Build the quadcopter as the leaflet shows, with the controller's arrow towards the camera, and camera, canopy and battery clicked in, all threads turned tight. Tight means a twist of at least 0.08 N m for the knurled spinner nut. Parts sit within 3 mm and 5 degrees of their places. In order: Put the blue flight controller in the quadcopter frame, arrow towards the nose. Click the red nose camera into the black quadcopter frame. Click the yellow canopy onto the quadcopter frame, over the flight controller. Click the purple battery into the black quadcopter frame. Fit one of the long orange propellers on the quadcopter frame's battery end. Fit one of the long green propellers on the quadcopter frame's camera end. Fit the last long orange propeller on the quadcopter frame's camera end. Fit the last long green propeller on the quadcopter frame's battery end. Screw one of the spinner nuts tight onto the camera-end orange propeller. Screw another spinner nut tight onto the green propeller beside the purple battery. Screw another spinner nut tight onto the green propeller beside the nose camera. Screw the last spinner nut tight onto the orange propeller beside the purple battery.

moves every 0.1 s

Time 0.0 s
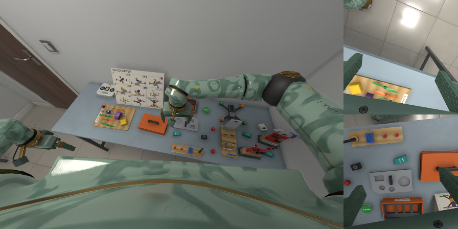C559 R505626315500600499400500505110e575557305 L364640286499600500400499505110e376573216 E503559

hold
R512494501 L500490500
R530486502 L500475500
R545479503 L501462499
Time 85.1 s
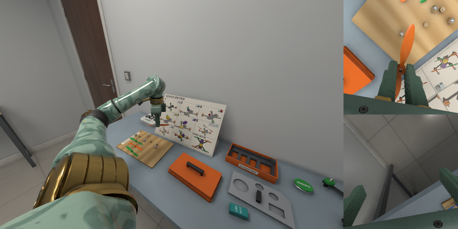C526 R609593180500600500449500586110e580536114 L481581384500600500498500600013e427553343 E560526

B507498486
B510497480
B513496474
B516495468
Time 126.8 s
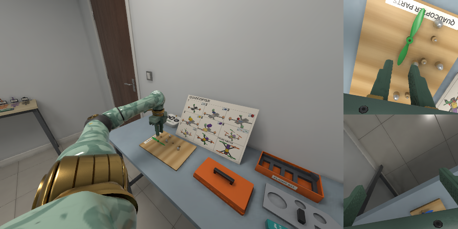C526 R609593180499600500449500586110e580536114 L479602394501600499557500582025e429558344 E560526

L478523523501516501500
L488527512501509501500
L496524504
L499515500
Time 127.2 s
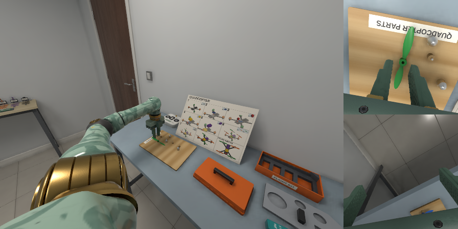C526 R609593180499600500449500586110e579536114 L475612399500600500566500575025e429563343 E560526

hold
L500500500
hold
L500500500
L504504500
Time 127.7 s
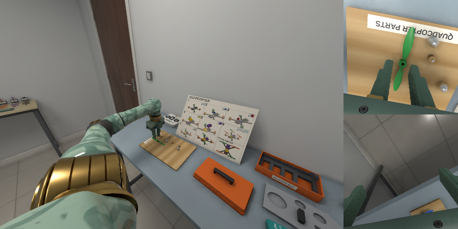C526 R609593180499600500449500586110e579536114 L475613399500600500566500575025e429564343 E560526

L507508500
L505512500
L502514500
L500515499
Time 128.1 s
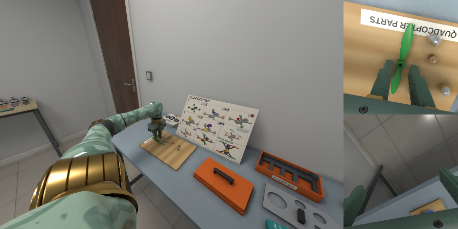C526 R609593180499600500449500586110e579536114 L477617399499600500566500575025e431564343 E560526

L500513499
L500508500
L500503500
hold
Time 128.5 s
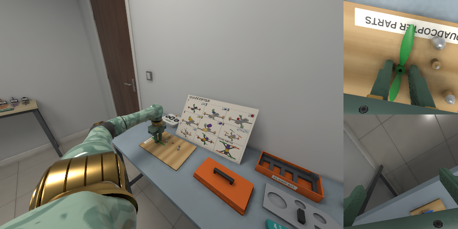C526 R609593180499600500449500586110e579536114 L477621399500600500566500575025e431566343 E560526

L500500499500501500475
L500499500
hold
hold
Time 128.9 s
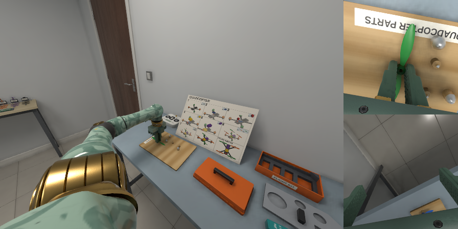C526 R609593180499600500449500586110e579536114 L477621399499600500566500575013e431566343 E560526

hold
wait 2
L499487500
L499473499500499500500
L499462496500496500500
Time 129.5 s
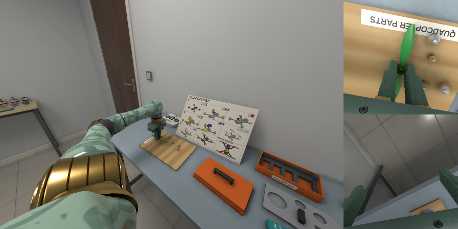C526 R609593180499600500449500586110e580536114 L477614399500600501565500576013e430563343 E560526

L500458491500491500500
L500462480500479500500
L500467470499468500500
L500473463499462500500
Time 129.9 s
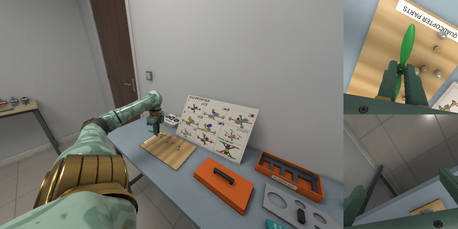C526 R609593180499600500449500586110e580536114 L477599389500600501537499593013e426561341 E560526

L500478462499461500500
L500482465499464501500
L500486471498470501500
L500492483498482500500
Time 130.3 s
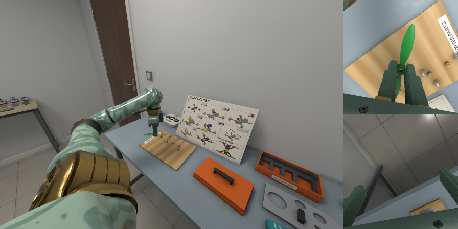C526 R609593180499600500449500586110e580536114 L478592376500600501491499600013e421560338 E560526

L500497493
hold
hold
B501500499
B503499494
